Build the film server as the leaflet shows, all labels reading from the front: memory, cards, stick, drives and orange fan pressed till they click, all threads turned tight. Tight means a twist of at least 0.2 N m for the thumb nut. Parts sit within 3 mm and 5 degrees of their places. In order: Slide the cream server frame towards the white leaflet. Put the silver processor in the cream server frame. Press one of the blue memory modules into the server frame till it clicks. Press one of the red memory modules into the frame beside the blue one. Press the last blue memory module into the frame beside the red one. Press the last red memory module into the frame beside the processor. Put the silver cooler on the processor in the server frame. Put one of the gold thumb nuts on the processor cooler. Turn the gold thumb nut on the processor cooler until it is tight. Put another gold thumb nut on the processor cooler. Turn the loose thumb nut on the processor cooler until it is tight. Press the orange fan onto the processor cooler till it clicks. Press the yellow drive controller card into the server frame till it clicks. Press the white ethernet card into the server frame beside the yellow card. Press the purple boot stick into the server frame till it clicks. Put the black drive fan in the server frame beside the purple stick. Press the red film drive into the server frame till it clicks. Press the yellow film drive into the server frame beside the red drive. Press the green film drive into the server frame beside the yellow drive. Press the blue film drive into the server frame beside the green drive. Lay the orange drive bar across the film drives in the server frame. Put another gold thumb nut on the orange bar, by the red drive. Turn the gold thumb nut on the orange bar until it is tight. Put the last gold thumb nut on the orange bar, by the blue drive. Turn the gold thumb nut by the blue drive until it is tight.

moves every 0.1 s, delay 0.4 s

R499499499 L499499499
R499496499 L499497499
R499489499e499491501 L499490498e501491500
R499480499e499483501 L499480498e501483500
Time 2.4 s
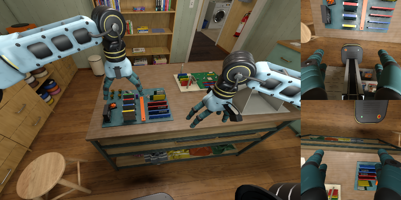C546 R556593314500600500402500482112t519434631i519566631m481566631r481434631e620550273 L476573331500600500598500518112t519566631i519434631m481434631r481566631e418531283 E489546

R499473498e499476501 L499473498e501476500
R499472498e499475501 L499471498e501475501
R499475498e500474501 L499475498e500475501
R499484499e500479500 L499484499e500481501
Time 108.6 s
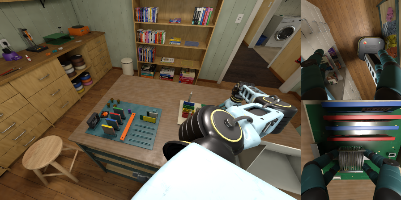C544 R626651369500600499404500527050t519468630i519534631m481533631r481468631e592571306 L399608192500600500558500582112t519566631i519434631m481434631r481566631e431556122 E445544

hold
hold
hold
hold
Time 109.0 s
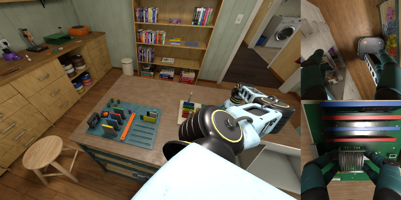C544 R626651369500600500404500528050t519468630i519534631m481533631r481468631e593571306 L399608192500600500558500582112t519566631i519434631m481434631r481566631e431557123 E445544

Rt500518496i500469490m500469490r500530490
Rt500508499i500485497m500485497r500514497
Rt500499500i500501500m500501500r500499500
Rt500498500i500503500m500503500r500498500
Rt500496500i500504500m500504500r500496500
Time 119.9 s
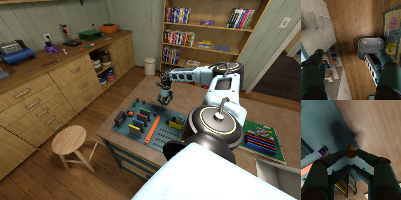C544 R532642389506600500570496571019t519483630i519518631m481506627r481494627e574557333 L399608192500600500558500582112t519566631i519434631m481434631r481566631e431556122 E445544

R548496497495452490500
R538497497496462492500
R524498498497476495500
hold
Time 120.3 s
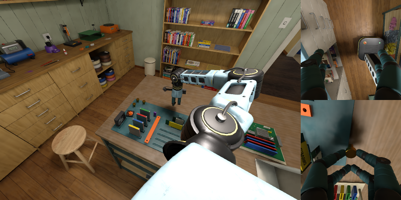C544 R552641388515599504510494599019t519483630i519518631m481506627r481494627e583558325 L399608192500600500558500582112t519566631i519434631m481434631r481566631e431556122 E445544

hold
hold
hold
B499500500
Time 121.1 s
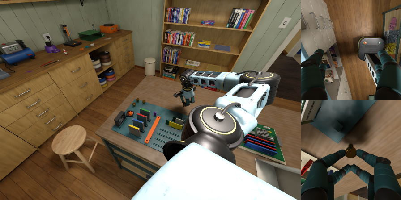C544 R564640388521597507468500595019t519483630i519518631m481506627r481494627e586557321 L399608192500600500558500582112t519566631i519434631m481434631r481566631e431556122 E445544

B445490482
B445490482
B451492484
B462494488
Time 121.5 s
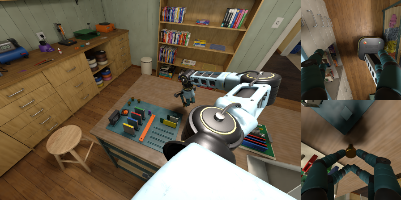C544 R566640387522597507468500595019t519483630i519518631m481506627r481494627e588557320 L400608191500600500558500582112t519566631i519434631m481434631r481566631e434557121 E445544

B476496493
B490498497
B490497496
B477493492
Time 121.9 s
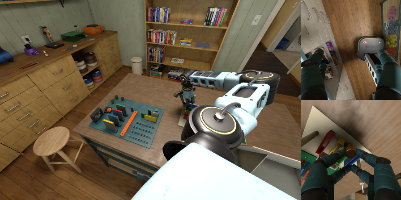C544 R564640388521598507468500595019t519483630i519518631m481506627r481494627e584557322 L398607192499600500558500582112t519566631i519434631m481434631r481566631e429557123 E445544

B461490487
B450487484
B445486482
B447486483
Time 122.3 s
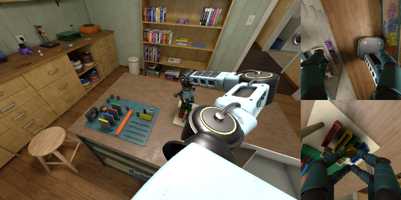C544 R566640387522597507468501595019t519483630i519518631m481506627r481494627e589557320 L400609191501600500558500582112t519566631i519434631m481434631r481566631e435556121 E445544

B454488485
B466491489
B480495493
hold
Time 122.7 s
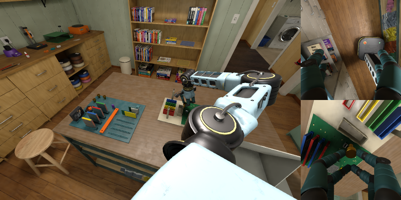C544 R564640388521598507468500595019t519483630i519518631m481506627r481494627e584557322 L398607192499600500557500582112t519566631i519434631m481434631r481566631e429557123 E445544

hold
R497499500
hold
hold
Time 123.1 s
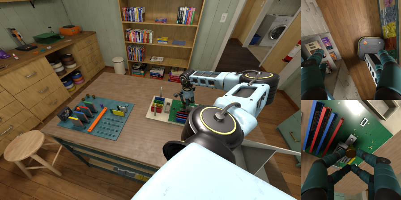C544 R563640388521598507468500595019t519483630i519518631m481506627r481494627e584557322 L398608192499600500558500582112t519566631i519434631m481434631r481566631e429557123 E445544

hold
hold
hold
hold
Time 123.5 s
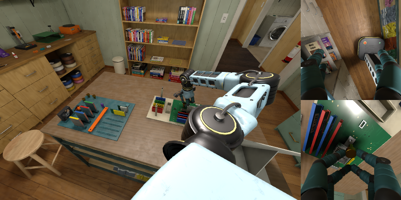C544 R564640387521597507468500595019t519483630i519518631m481506627r481494627e586557321 L399608192500600500558500582112t519566631i519434631m481434631r481566631e431556122 E445544

R499505500
R499511500
R499510500
hold
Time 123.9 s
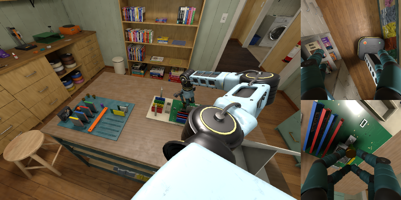C544 R564640387521597507468500595019t519483630i519518631m481506627r481494627e586557321 L399608192500600500558500582112t519566631i519434631m481434631r481566631e431556122 E445544

R500501499
hold
hold
R499500499501500498500
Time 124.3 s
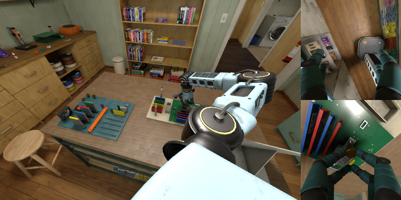C544 R564643388521597507468500595019t519483630i519518631m481506627r481494627e585557322 L399608192500600500558500582112t519566631i519434631m481434631r481566631e431556122 E445544

R498501499503500496500
R497503499503500495500
R498505499
R499506499
R500506499
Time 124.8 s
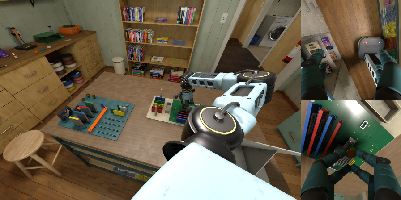C544 R564643388522597508468500595019t519483630i519518631m481506627r481494627e585557323 L399608192500600500558500582112t519566631i519434631m481434631r481566631e431556122 E445544

R501506499
R500506499
R500507499
R500506499
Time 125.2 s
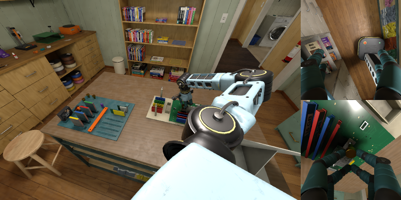C544 R563645388526596510468499595019t519483630i519518631m481506627r481494627e584557324 L399608192500600500558500582112t519566631i519434631m481434631r481566631e431556122 E445544

R500499499
hold
hold
hold
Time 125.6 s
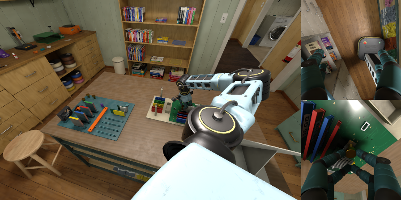C544 R563647388526596510468499595019t518483630i519518631m481506627r481494627e583557325 L399608192500600500558500582112t519566631i519434631m481434631r481566631e431556123 E445544

hold
hold
R499500496500525500500
R499500494500549500500
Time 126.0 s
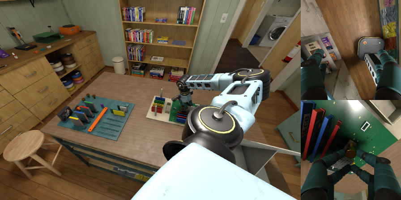C544 R563647388526596510468499595019t518483630i519518631m481506627r481494627e583557324 L399608192500600500558500582112t519566631i519434631m481434631r481566631e431556122 E445544

R498500492500568500500
R497500491500575500500e483505516
R495500491500577500500e486505513
R493500492500577500500t500514496i500476489e488504511
R492500493500577500500e491502508
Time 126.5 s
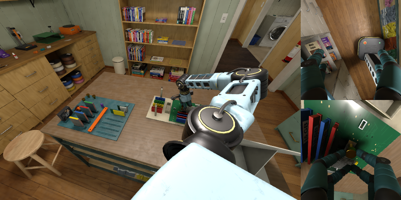C544 R563647386527596501499499600019t518483630i519518631m481506627r481494627e580557328 L399608192500600500558500582112t519566631i519434631m481434631r481566631e431556122 E445544

R491500495500577500500e494502506
R490500497499577500500e498502501
R490500499499577500500e504501495
R490500501500577500500e509503493
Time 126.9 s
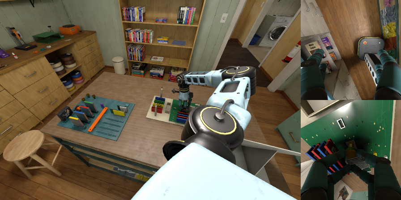C544 R562647383518596480577499564019t518484631i519518631m481506627r481494627e576558332 L399608192500600500558500582112t519566631i519434631m481434631r481566631e431557122 E445544

R491500502500577500500
R492500504500578501500
R493500505500578501500
R495500506500578501500e521499477
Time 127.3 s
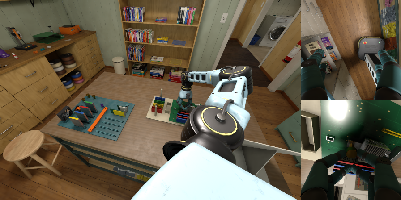C544 R558647383496596473598499481019t518485631i519519631m481506627r481494627e577559331 L399608192500600500558500582112t519566631i519434631m481434631r481566631e431556122 E445544

R496500507500577501500e520496476
R498500507500577502500e518494478
R500500507500577502500e514488483
R502500507501578501500t500513495i499474488e508485488
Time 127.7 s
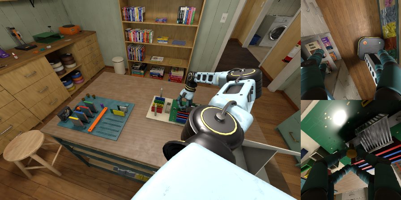C544 R556647385477596487547499412019t518484631i519519631m481506627r481494627e582558325 L399608192500600500558500582112t519566631i519434631m481434631r481566631e431556122 E445544

R503500506501578501500e504481494
R504500505501577501500e499479500
R505500503501577502500e495483506
R506501502501577502500e493490509
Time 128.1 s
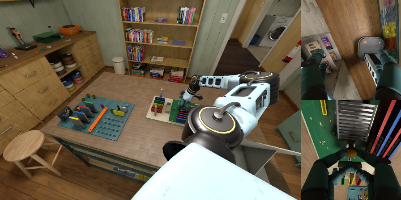C544 R556647388475596510461499408019t518484631i519518631m481506627r481494627e587555319 L399608192500600500558500582112t519566631i519434631m481434631r481566631e431557123 E445544

R506501500501574501500t500511496i500482492m500492496r500508496e493495509
R505500500501556500500t500504499i500494498m500497499r500503499
R503500500501534500500t500499500i500502500m500501500r500499500
R501500500501516500500t500498500i500504500m500503500r500497500
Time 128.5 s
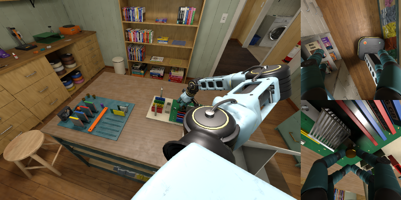C544 R559647390493596526404500472019t518483631i519517630m481506627r481494627e587549320 L399608192500600500558500582112t519566631i519434631m481434631r481566631e431556123 E445544

Rt500496500i500505500m500505500r500495500
Rt501496499i500506500m500511502r500489502
Rt501496499i500502500m500512503r500488503
Rt500499500m500510503r500490503
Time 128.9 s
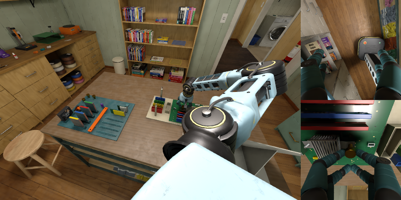C544 R561647390508596526405500532022t518480632i519519631m481507627r481493628e585549322 L399608192500600500558500582112t519566631i519434631m481434631r481566631e431556123 E445544

Rt500501500m500507502r500493502
R499500499499487500500
R496500500495465500500
R494499500494444500500e502503498
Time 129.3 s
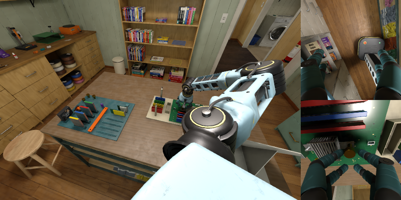C544 R561647390509596526406499534032t519476631i519523631m481517629r481483629e585549322 L399608192500600500558500582112t519566631i519434631m481434631r481566631e431556122 E445544

R492499500496432500500e504505495
R492499498498428500500e505509494
R492499496500426500500e504512496
R493499494501426500500e502513499
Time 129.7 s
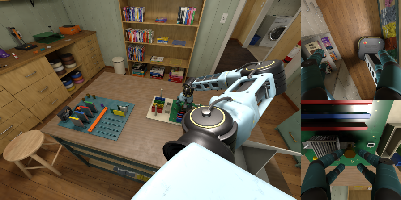C544 R560647390504597525401500513030t519477631i519523631m481522631r481478631e586549321 L399608192500600500558500582112t519566631i519434631m481434631r481566631e431556122 E445544

R494499492501426500500e500512502
R496500491500426500500e495512505
R497500490500425500500e492512510
R499499490500425500500e490509512
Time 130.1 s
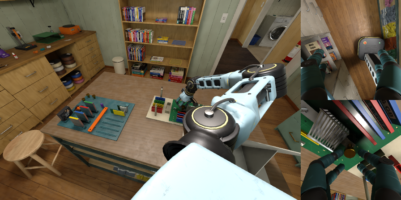C544 R557647390486598517423500436030t519477631i519523631m481523631r481478631e587552320 L399608192500600500558500582112t519566631i519434631m481434631r481566631e431556122 E445544

R501499490500425500500e488506514
R503499491500426500500e487504514
R506499492500426500500e487504514
R507499493500426500500
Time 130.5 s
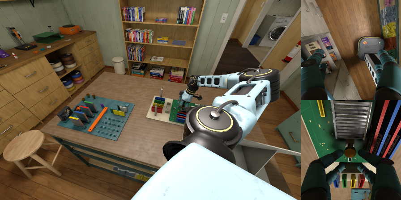C544 R555647386478598500498500400030t519477631i519523631m481523631r481478631e585556323 L399608192500600500558500582112t519566631i519434631m481434631r481566631e431556122 E445544

R508499495500426500500
R509499496500427500500
R509499498500427500500
R509499500500427500500
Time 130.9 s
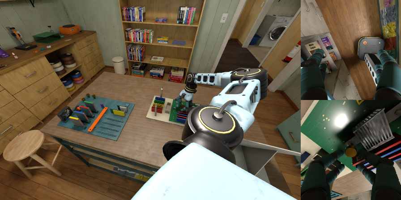C544 R556647383485598484574500433030t519477631i519523631m481523631r481478631e581557327 L399608192500600500558500582112t519566631i519434631m481434631r481566631e431556122 E445544

R509499502500426499500e499500500
R509500504500426499500e503501497
R507500505500426499500e505500496
R506499507499427500500e507499493
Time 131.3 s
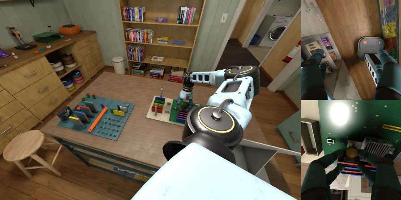C544 R560647382503598478599500512030t519477631i519523631m481523631r481478631e578557330 L399608192500600500558500582112t519566631i519434631m481434631r481566631e431556122 E445544

R503499508499427500500e509497491
R502499506500440500500t500505500i500496500m500496500r500505500e509498491
R501499503500463500500
R500499501500485500500t500505500m500495500
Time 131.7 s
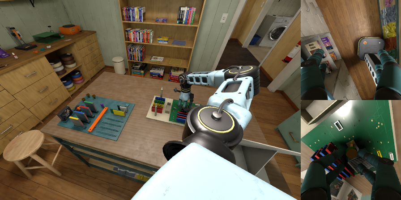C544 R563647384519597488556499583030t519477631i519523631m481523631r481478631e579557329 L399608192500600500558500582112t519566631i519434631m481434631r481566631e431556122 E445544

R500499500500498500500t500505500i500501500m500496500r500505500
R500500498500514500500t500499500m500496500
R500500495500537500500t500502499i500496499m500497499r500503499
R499500492500556500500t500507497i500488496m500491496r500509496
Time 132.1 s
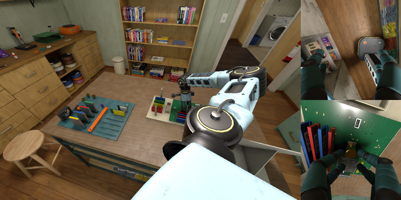C544 R564647386523597501497500600023t519481631i519520631m481520631r481481631e582556326 L399608192500600500558500582112t519566631i519434631m481434631r481566631e431556122 E445544

R497500491500567500500t500512495i500481493m500485493r500515493
R495499491500571500500t500512495i500481493m500485493r500515493e493504505
R494499492500572500500t500512496i500481493m500490496r500510496e496505504
R493499494500573500500r500507497e498504501
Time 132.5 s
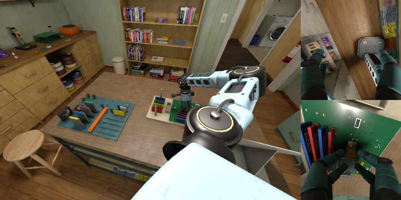C544 R564647386522597496519500598022t519482631i519520631m481515630r481486630e580556328 L399608192500600500558500582112t519566631i519434631m481434631r481566631e431556123 E445544

R492499495500572500500i500480493
R491499497500572500500t500511496
R491499498500572500500
R491499500500572500500e509501490
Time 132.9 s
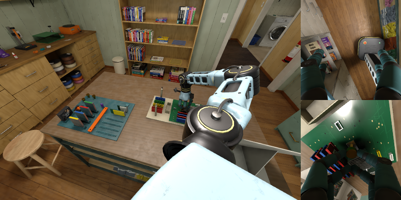C544 R562647383512598481585500553019t519484630i519519630m481506627r481494627e578557329 L399608192500600500558500582112t519566631i519434631m481434631r481566631e431556122 E445544

R492499501500572500500
R492499503500573500500
R493499504500573501500
R495499505500573501500e514495483
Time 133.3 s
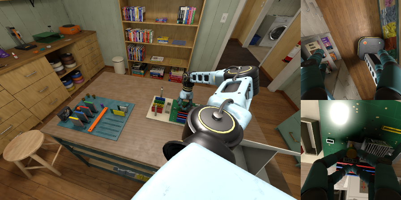C544 R558647382494598479596500473019t519484630i519519630m481506627r481494627e579557328 L399608192500600500558500582112t519566631i519434631m481434631r481566631e431556122 E445544

R496499506501572501500e513496486
R497499506501572500500e512494486
R499499507501572500500e510492489
R501499507501572501500
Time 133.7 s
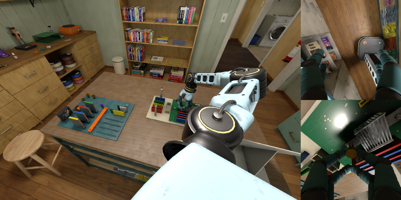C544 R556647385481598490544500410019t519484630i519519630m481506627r481494627e583556324 L398608192500600500558500582112t519566631i519434631m481434631r481566631e431556122 E445544

R503499506501572501500
R504499505501572501500
R505499504501573501500e497488503
R506499503501573501500e495493506
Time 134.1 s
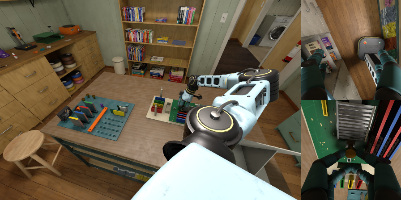C544 R556647388481598508462501407019t519483630i519517630m481506627r481494627e586554320 L398608192500600500558500582112t519566631i519434631m481434631r481566631e431556122 E445544

R507499501501572501500e495496506
R506499500501561500500t500507498i500491497m500496498r500504498e495498506
R503499499501542500500t500499500i500499500m500501500r500501500
R501499500501522500500t500498500i500502500m500502500r500498500
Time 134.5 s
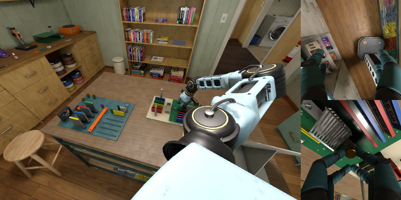C544 R558647390493598521406501466019t519482631i519517630m481506627r481494627e586550321 L399608192500600500558500582112t519566631i519434631m481434631r481566631e431557122 E445544

R500499500501509500500t500496500i500504500m500504500r500496500
Rt500497500i500505500m500504500r500495500
Ri500502500
Rr500498500
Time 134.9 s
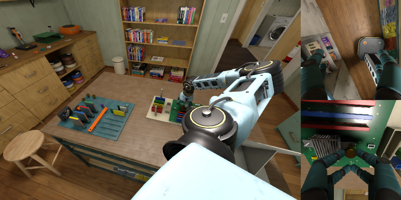C544 R561647390507597521405500530022t519480631i519518631m481507627r481494627e585549323 L399608192500600500558500582112t519566631i519434631m481434631r481566631e431556122 E445544

Rt500501500m500507502r500492502
R500499499500496500500t500501500i500501500m500509503r500491503
R497499499500476500500t501500500m500509503r500491503
R494500500500454500500t500499500r500494502
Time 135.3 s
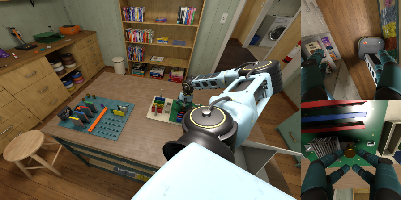C544 R561647390508597521406500535029t519477631i519522631m481511627r481489627e584549323 L399608192500600500558500582112t519566631i519434631m481434631r481566631e431556122 E445544

R492500499500437500500e505502494
R492499498500430500500e506506493
R492499496500427500500e505511495
R493499495500426500500m500501500r500499500e503512497
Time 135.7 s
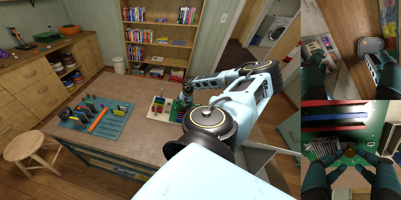C544 R560647390505597522402500521029t519477631i519522631m481520630r481481630e585549322 L399608192500600500558500582112t519566631i519434631m481434631r481566631e431556122 E445544

R494499493500426500500e501513500
R495499492500425500500m500501500r500499500e498512505
R496499491500425501500e494512506
R498499490500425501500e491510511
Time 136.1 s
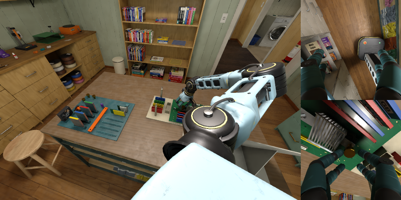C544 R557647390488598518417500445030t519477631i519523631m481521631r481478631e587552320 L399608192500600500558500582112t519566631i519434631m481434631r481566631e431556122 E445544

R500499490500426501500e489508513
R503499490500426500500e488505513
R505499491501426500500e488505514
R506499493500426500500
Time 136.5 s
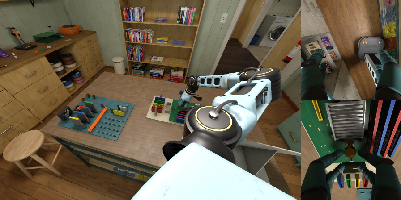C544 R555647387478598502487500401030t519477631i519523631m481522631r481478631e585555322 L399608192500600500558500582112t519566631i519434631m481434631r481566631e431557122 E445544

R507499494500426500500
R508499496500427500500
R509500497500427500500
R510500499500427500500e495501504
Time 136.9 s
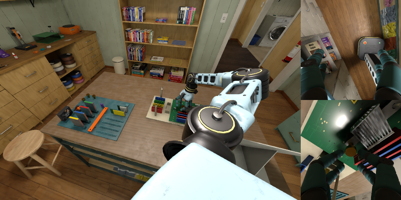C544 R556647383484598485567500425030t519477631i519523631m481522631r481477631e581557327 L399608192500600500558500582112t519566631i519434631m481434631r481566631e431557122 E445544

R510499501500426500500e499501501
R509499503500426500500e501499500
R507499505500426499500e503499497
R506499506500427499500e506498494
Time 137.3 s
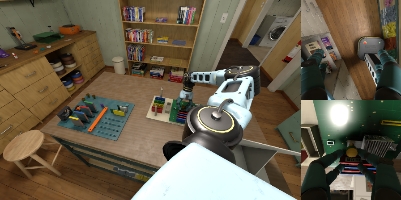C544 R559647382500598478600500501030t519477631i519523631m481523631r481477631e578557330 L399608192500600500558500582112t519566631i519434631m481434631r481566631e431556122 E445544

R504499507500427499500e508497493
R503499507500431500500t500505500i500496500m500496500r500504500e509497491
R502499505500451500500e507497494
Rt500505500i500496500m500496500r500504500e504500496
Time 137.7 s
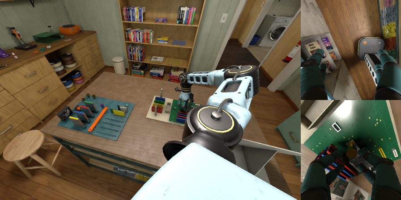C544 R563647384517597486564500576030t519477631i519523631m481523631r481477631e579557329 L399608192500600500558500582112t519566631i519434631m481434631r481566631e431556122 E445544

R501500500500493500500t500505500i500496500m500496500r500504500
R500500499500504500500t500501500i500501500m500496500r500504500
R500500496500525500500t500499500m500496500r500504500
R499500493500547500500t500504499i500494499m500497499r500503499
